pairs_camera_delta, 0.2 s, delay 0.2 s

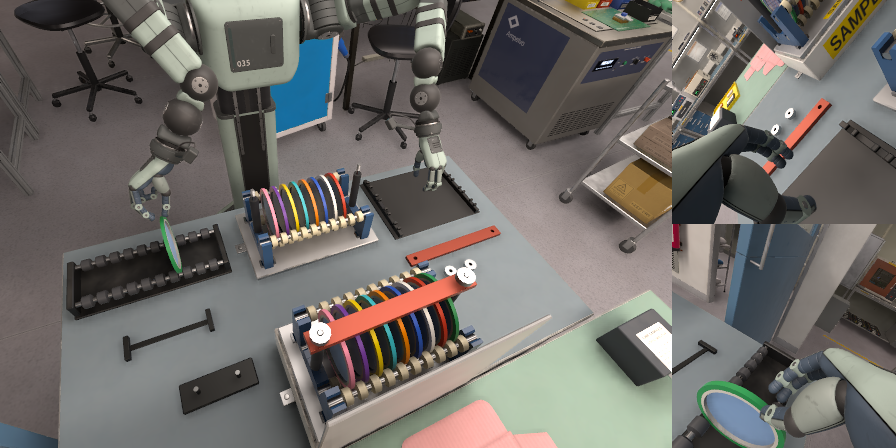R -365 -22 723, 8 88 47, -92 24 -30, 12, tips 13 27 105, 20 52 105, 5 52 106, -8 34 56. L 222 -113 912, -9 63 77, -41 -73 54, 41, tips 12 -13 104, 20 -66 105, 5 -66 105, -8 -34 55. Base. Camera 734, 9 -63 -77

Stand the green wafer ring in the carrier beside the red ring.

R: position x=+0 y=+8 z=+10 rotation rx=+0.0 ry=+0.0 rz=-0.1 grip=-1 thumb thumb_x=+0 thumb_y=+1 thumb_z=+0 index index_x=+0 index_y=+1 index_z=+0 middle middle_x=+0 middle_y=+0 middle_z=+0 ring ring_x=+0 ring_y=+0 ring_z=+0 | L: position x=+0 y=+0 z=+0 rotation rx=+0.0 ry=+0.1 rz=+0.0 grip=+1 thumb thumb_x=+0 thumb_y=+0 thumb_z=+0 index index_x=+0 index_y=+0 index_z=+0 middle middle_x=+0 middle_y=+1 middle_z=+0 ring ring_x=+0 ring_y=+0 ring_z=+0 | base forward=+0 left=+0 turn_left=+0.0
